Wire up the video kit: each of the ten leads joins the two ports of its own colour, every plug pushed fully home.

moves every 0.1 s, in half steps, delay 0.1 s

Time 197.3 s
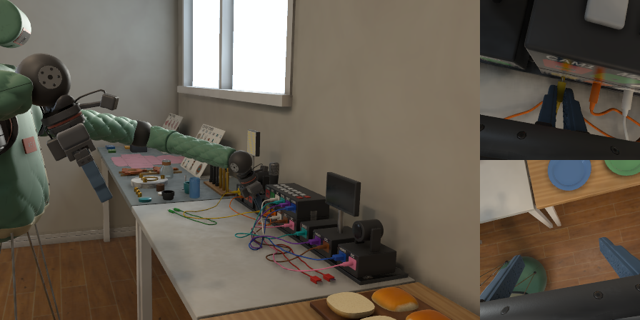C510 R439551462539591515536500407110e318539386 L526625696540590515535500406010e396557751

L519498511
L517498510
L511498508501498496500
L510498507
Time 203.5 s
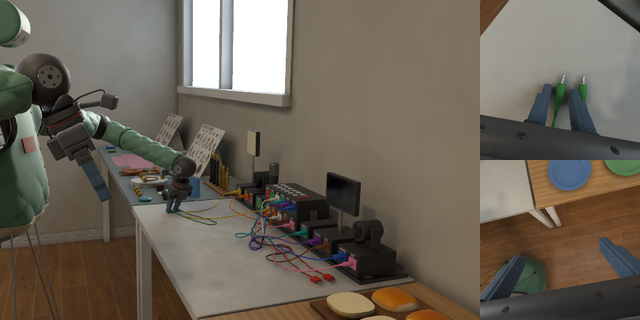C510 R439551462539591515536500407110e318539386 L434635723471591530573501569026e346553770

L500498500501500498474
hold
hold
hold
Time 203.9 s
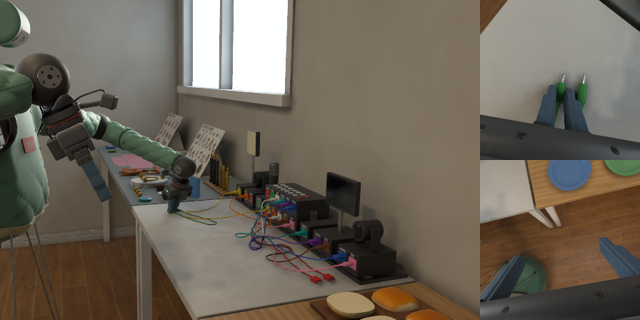C510 R439551462539591515536500407110e318539386 L434635722471591531573500569013e346553770

hold
hold
L497480500
L500460500500502500500
L510438500500510500500
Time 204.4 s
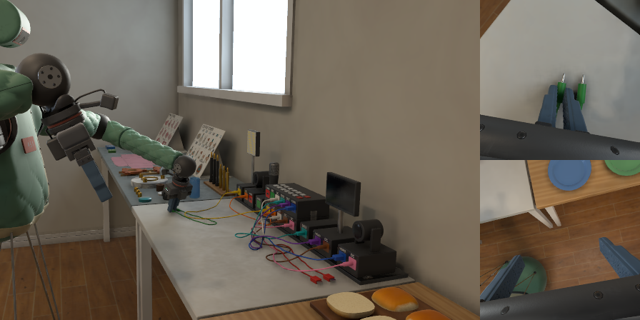C510 R439551462539591515536500407110e318539386 L434633723472591531573500569010e346553770

L522428496500520500500
L552440493500544500500e539492494
L581462490500566500500e557500489
L597478489500576500500e562506486
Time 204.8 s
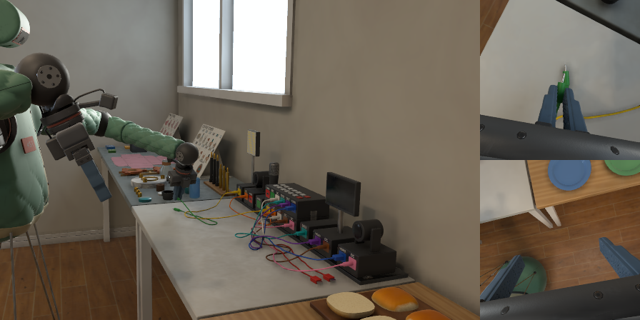C510 R439551462540591515535500407110e318539386 L442620721479591536587500549010e348550770

L600484488500580500500e554506487
L598486487501580498500e544502490
L595488488500580497500e537504490
L598490487498582499500e533500492
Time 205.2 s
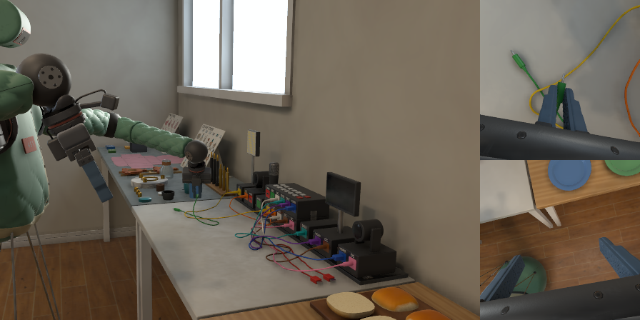C510 R439551462539591515536500407110e318539386 L463617719502591542600500494010e359550768

L598494487498582499500e531502491
L598498487500580497500e531498491
L601500487500582497500
L599500485498582499500
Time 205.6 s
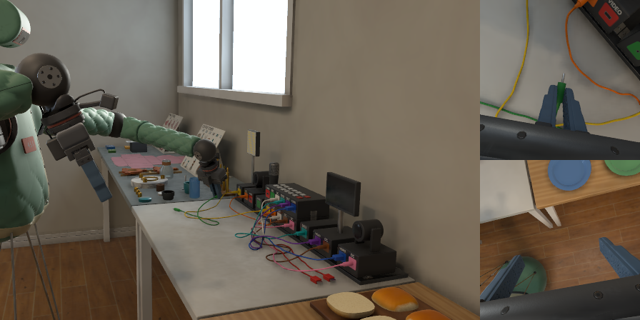C510 R439551462539591515536500407110e318539386 L485617716525591533580500439010e365550766

L594506489498578499500
L587518496500562497500
L570532502500540497500
L551536508500522500500e536512484
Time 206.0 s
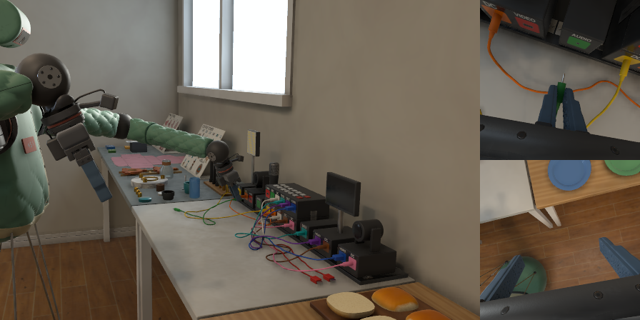C510 R439551462539591515536500407110e318539386 L504619714538591517541500409010e372551764

L533530509
L514514508
hold
hold
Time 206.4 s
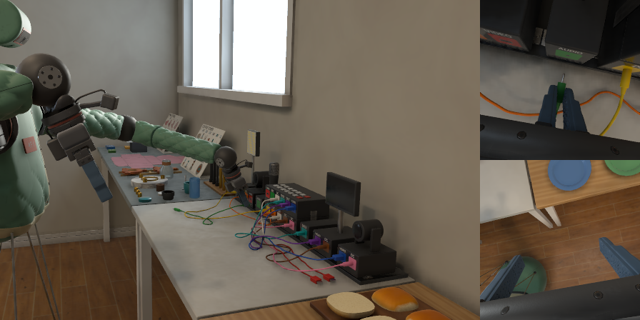C510 R439551462539591515536500407110e318539386 L511625715539591515535500406010e377553761

hold
L514498505498500499500
L529498511
L531498512
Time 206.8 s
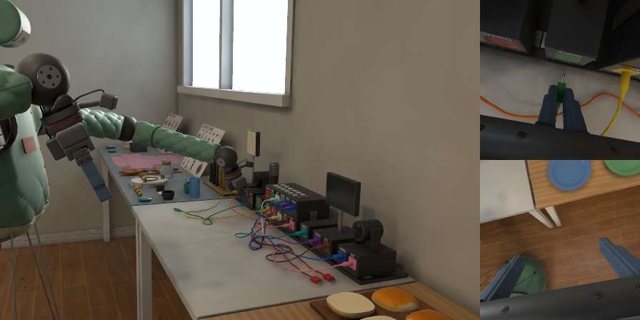C510 R439551462540591515536500407110e318539386 L513625716539591514535500406010e378553761

L526498512
L521496508
L517496507
L517496507
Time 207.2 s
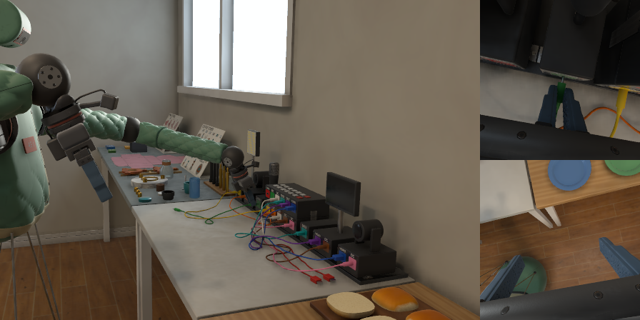C510 R439551462539591515536500407110e318539386 L518625718539591514535500406010e382554759

L517496507
L513496507
hold
hold
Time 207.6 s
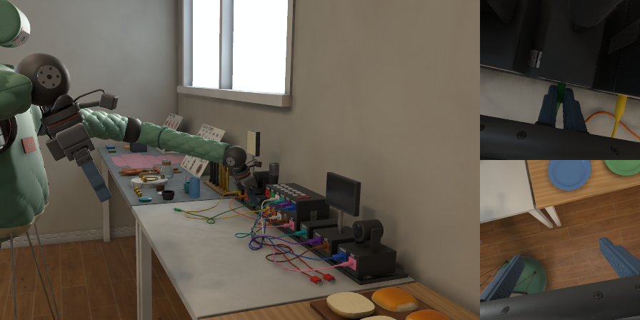C510 R439551462539591515536500407110e318539386 L520625718538591514535500406010e384555758

hold
L511496505
L515496506
hold
hold
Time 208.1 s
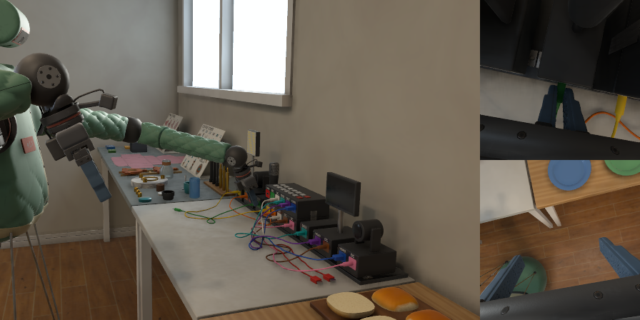C510 R439551462540591515536500407110e318539386 L520625719537592514535500406010e384555758

L508496506
L502496504
L499496502
L497496500
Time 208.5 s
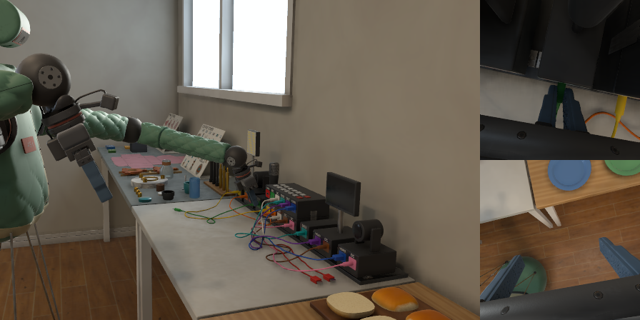C510 R439551462539591515536500407110e318539386 L520625719538592514535500406010e384555758

hold
hold
L498496499498500499516
hold
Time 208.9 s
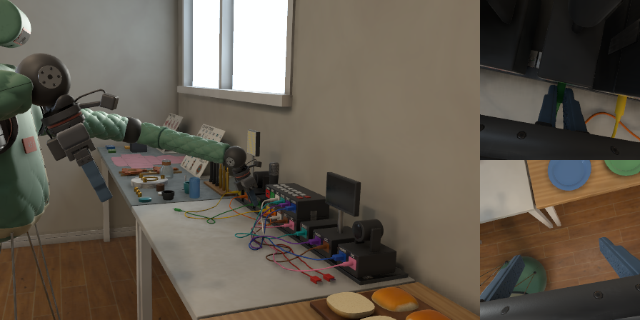C510 R439551462539591515536500407110e318539386 L520625719539591514535500406010e383555758

hold
hold
L493490500
L485478497e498488503
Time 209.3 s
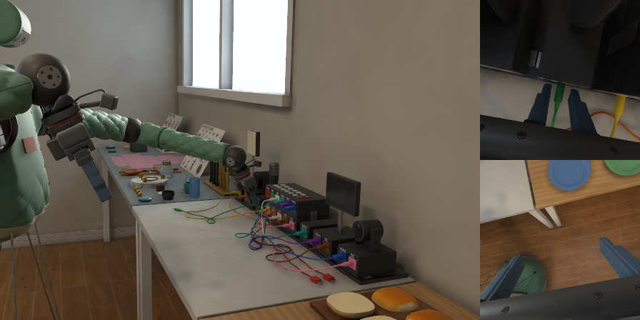C510 R439551462539591515536500407110e318539386 L520625718539591514535499406026e383555759

L469462495500494500500
L449446495500484500500
L428452500500466500500
L413474508500444500500
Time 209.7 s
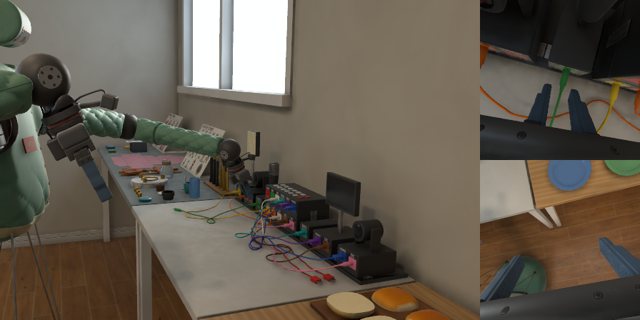C510 R439551462539591515536500407110e318539386 L512616717538591517543499410026e379551761

L401492515500426500500e472496512
L400500519500420500500e476498510
L399500521499418502500e477502508
L399502521499418502500e478504506
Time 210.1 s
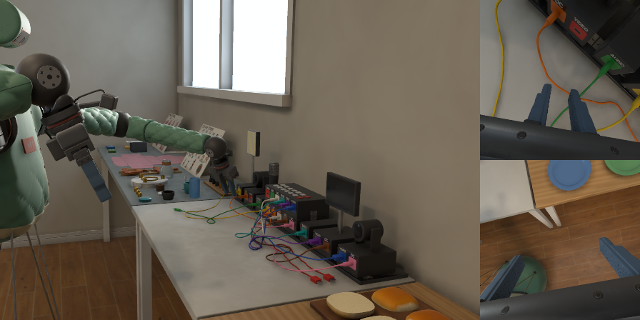C510 R439551462539591515536500407110e318539386 L492615720525591534582499443026e371550764

L398500518502420501500
L396500518502418501500
L394502520499418502500
L400502519499420502500
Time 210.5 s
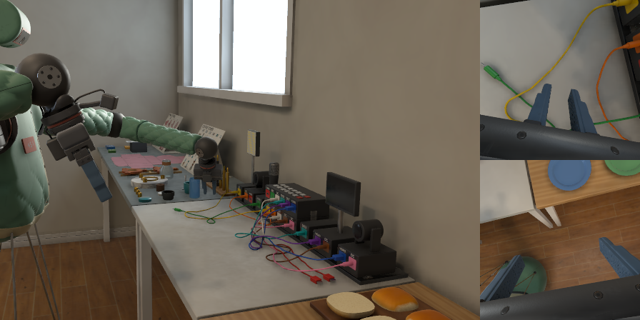C510 R439551462539591515536500407110e318539386 L471615724502591542600499498026e364550767

L397502519499418502500e460494511
L399502516499418502500e457490511
L404506517500422503500e456492510
L409520516500428503500
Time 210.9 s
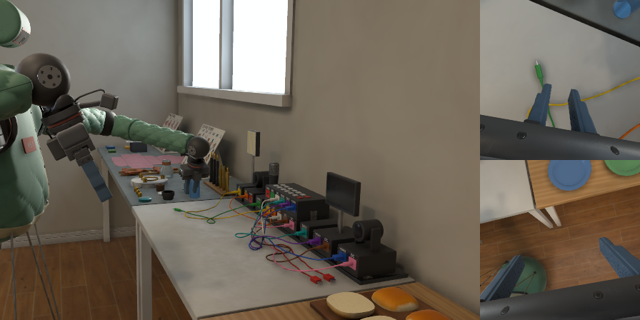C510 R439551462539591515536500407110e318539386 L450616728479591535584499554026e354549769

L433528511499448502500
L465536504499472502500
L493530500
L500516500
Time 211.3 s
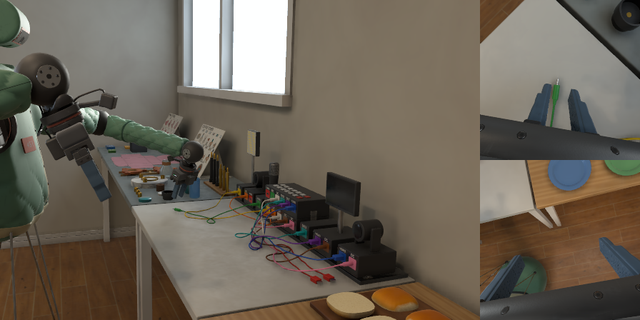C510 R439551462540591515535500406110e318539386 L439622729468591526564500577026e346548771

hold
hold
hold
hold
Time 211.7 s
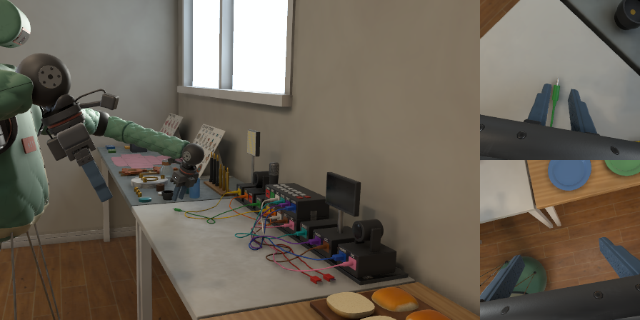C510 R439551462539591515536500407110e318539386 L439623730468591526564500577026e346549771

L498504499
L500508497500498500500
L501510496500496500500
L502510497500496500500e504530495
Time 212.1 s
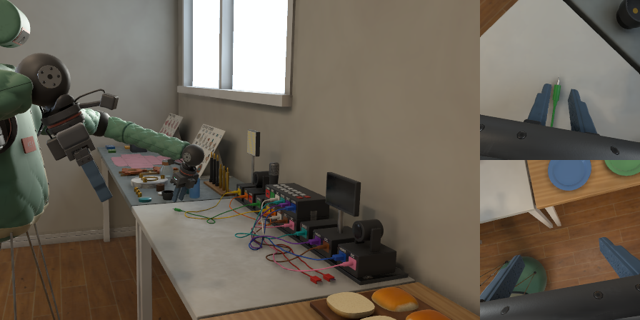C510 R439551462539591515536500407110e318539386 L439624729467591526563500578026e346550770

L500510497501496498500e496550492
L498516499501496498500e494564488
L498522499500494500500e493570485
L500528497500494500500e497570483
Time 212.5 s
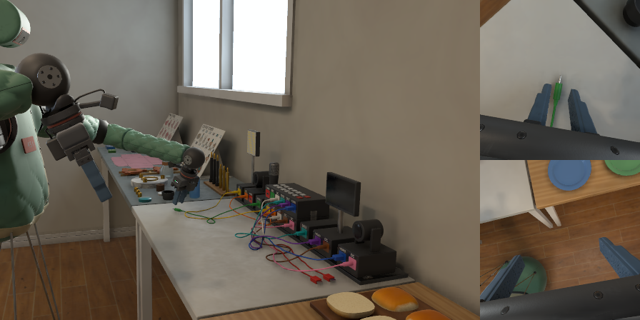C510 R439551462539591515536500407110e318539386 L440628729467591525560500580026e346558769

L500530497500496500500e501554486
L498526499e504530491
L498518499e504514495
hold
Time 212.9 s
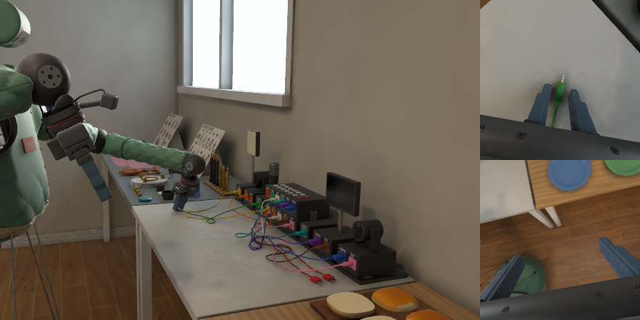C510 R439551462539591515536500407110e318539386 L440634728466591524558500581026e344568767

hold
L497498500500500500474
hold
hold
hold
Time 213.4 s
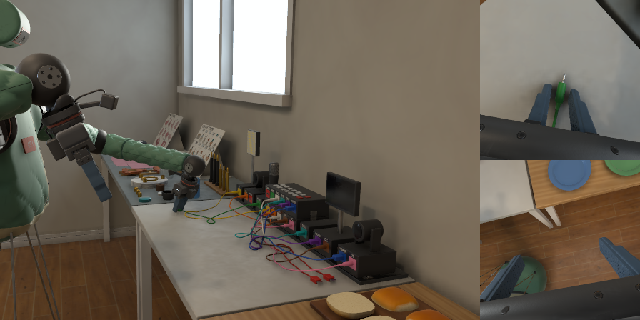C510 R439551462539591515536500407110e318539386 L440635728466591524558500581016e344569766

hold
hold
L500480500
L499462494500504500500
L499452470500522500500
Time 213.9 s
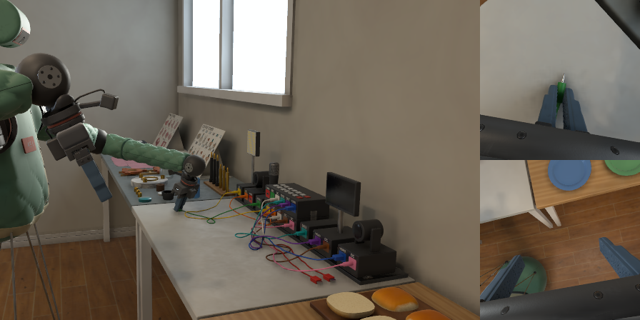C510 R439551462539591515536500407110e318539386 L440634728466591524558500581010e344568767

L500450438500542500500
L508456414500560500500
L519462402500574500500
L536466403500580500500
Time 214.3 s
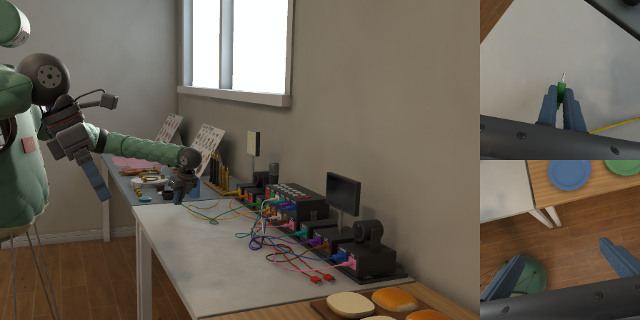C510 R439551462539591515536500407110e318539386 L440624717474591533578500562010e348568766

L553462413500576500500
L567460420498576499500
L574458428498574499500e574504477
L581458435498572499500e574496477
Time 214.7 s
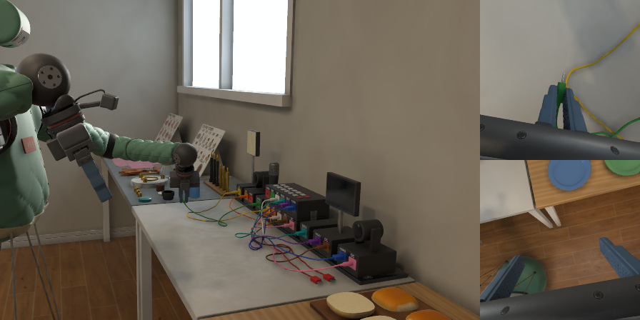C510 R439551462539591515536500407110e318539386 L451617698496591541599500511010e362573761

L585460443500568500500e571494477
L594462452500570500500
L599466463498566499500
L602470475498562499500
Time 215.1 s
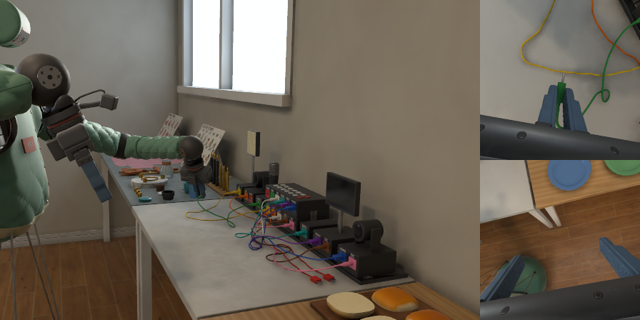C510 R439551462539591515536500407110e318539386 L470609685516591538591501460010e376572757

L605472485498560499500e546484484
L607476496498554499500e543482484
L608478504498550499500e542486483
L609482507498550499500e541490480
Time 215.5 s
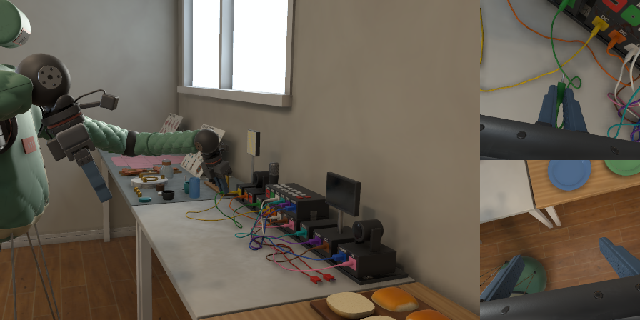C510 R439551462539591515536500407110e318539386 L492603681531591527566500425010e386569753

L603490511500546497500e540494479
L589510513500534497500e535502479
L568532515498520499500
L545538516500508500500
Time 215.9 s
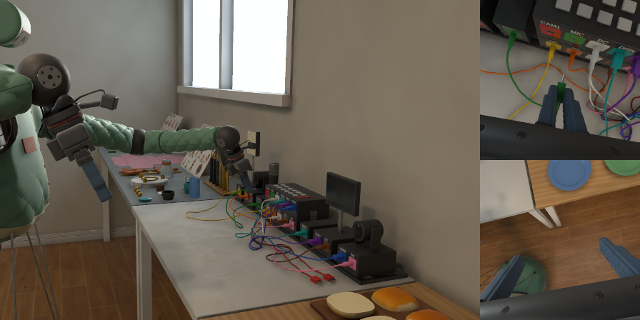C510 R439551462539591515536500407110e318539386 L514602682538591516539500408010e394567750

L529530514
L513516509
L502504504498500499500
hold
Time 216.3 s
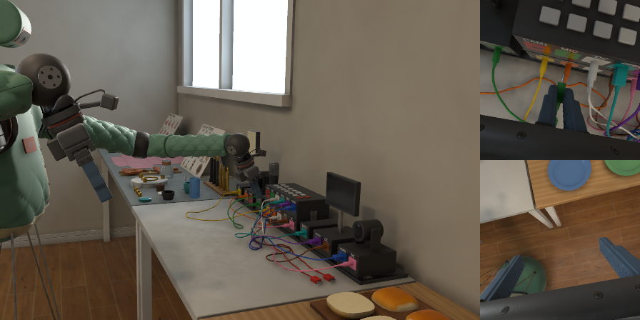C510 R439551462539591515536500407110e318539386 L522608685538591515535500406010e397569747

hold
hold
hold
L498498503
hold
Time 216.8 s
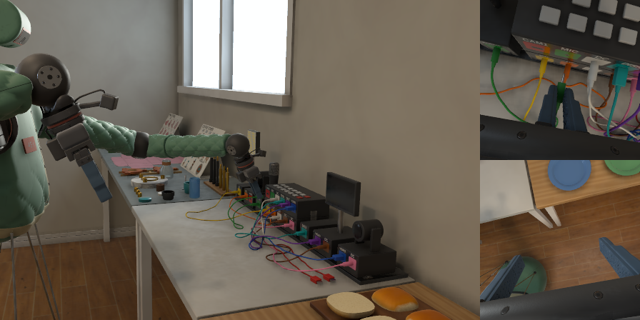C510 R439551462539591515536500407110e318539386 L522609685538591514535500406010e396570747

L496498502
hold
hold
hold
L510498507
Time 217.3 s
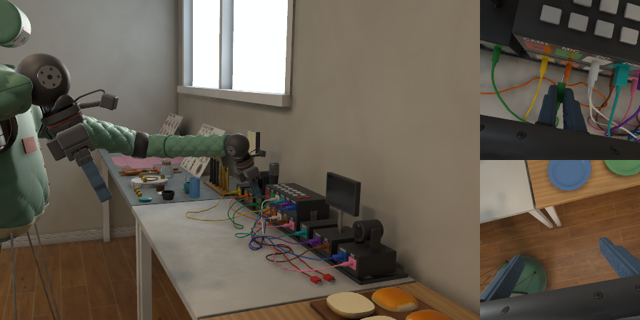C510 R439551462539591515536500407110e318539386 L522609685538591514535500406010e396570747

L522498511
L526498512501500498500
L526498512
L520498510
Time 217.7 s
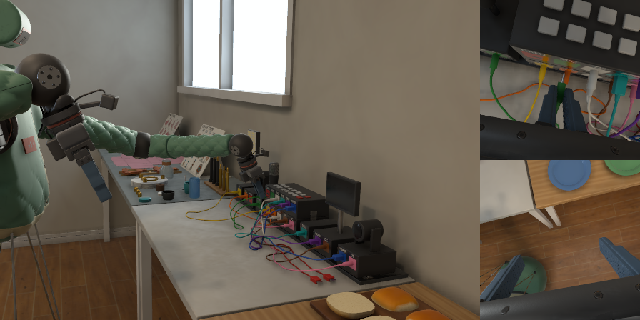C510 R439551462539591515536500407110e318539386 L526609686539591514535500406010e398570746

L516498509
L513498507
L513496507
L514496508
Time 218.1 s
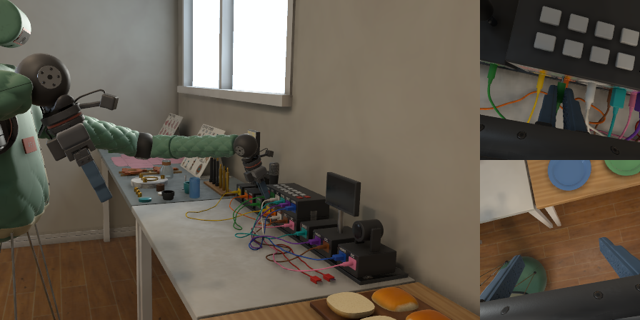C510 R439551462539591515536500407110e318539386 L529609688539591515535500406010e400570744

L514496508
L513496507
hold
hold
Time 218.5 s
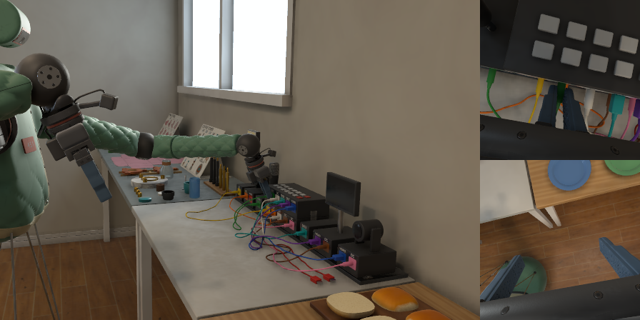C510 R439551462539591515536500407110e318539386 L531609688538591514535500406010e402570743

L510496507
L514496508
L516496509
L514496508
L508496506
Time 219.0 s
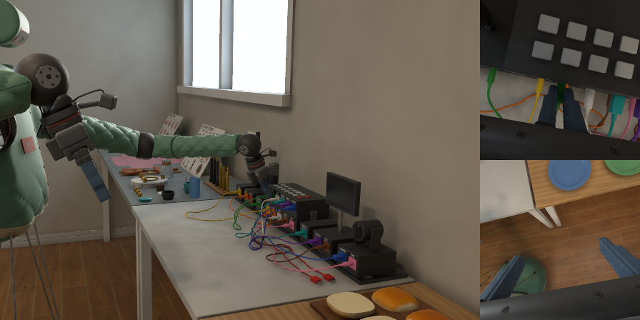C510 R438551462540591515536500407110e318539386 L531609688536592514535500406010e402570743

L502496504e498496503
L498496503
L496496502
hold
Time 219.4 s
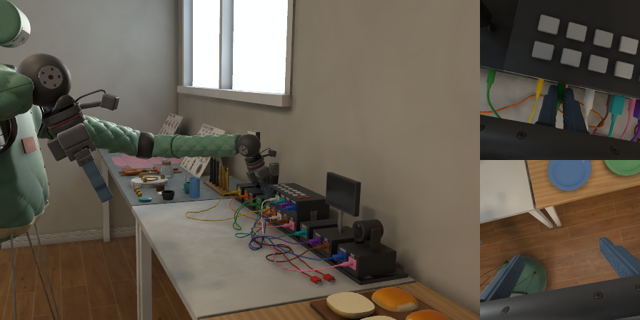C510 R439551462539591515536500407110e318539386 L531609689538591515535500406010e402569744

L497496500
hold
hold
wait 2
L496496502500500500516
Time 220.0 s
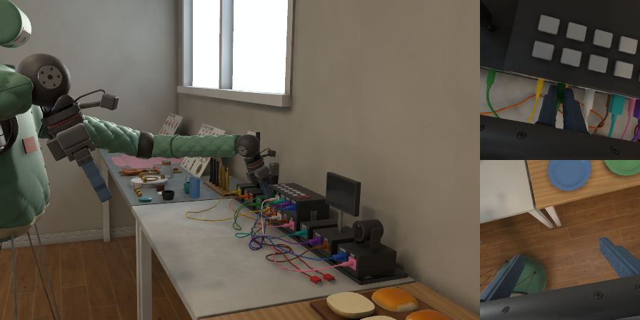C510 R439551462539591515536500407110e318539386 L531609689539591515535500406010e401569744

hold
hold
L497498500
L494490498
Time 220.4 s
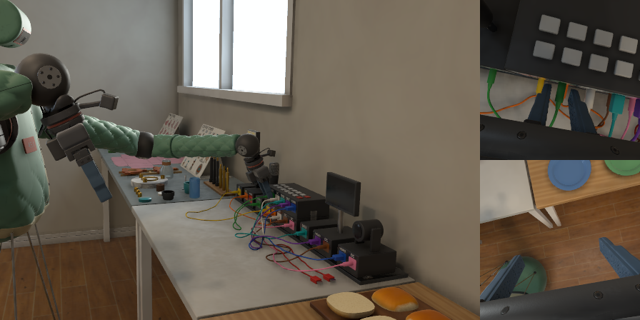C510 R439551462539591515536500407110e318539386 L531609689539591515535500406026e401569744

L485476497
L472460487
L456450473499500502500
L444456452499498504500
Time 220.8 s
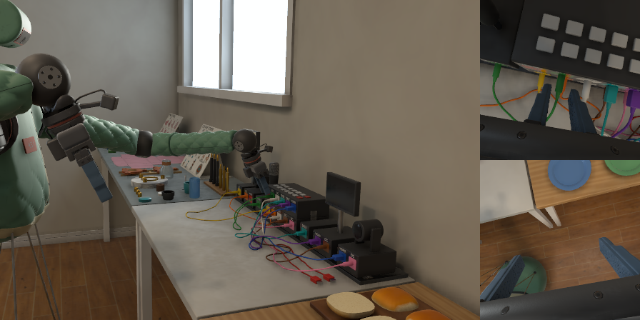C510 R439551462539591515536500407110e318539386 L527603686539591515535500406026e400568745

L438476428500498507500e514498491
L448496408500496510500e534508473
L468502398501494513500e558510453
L489502389499494514500e577514435
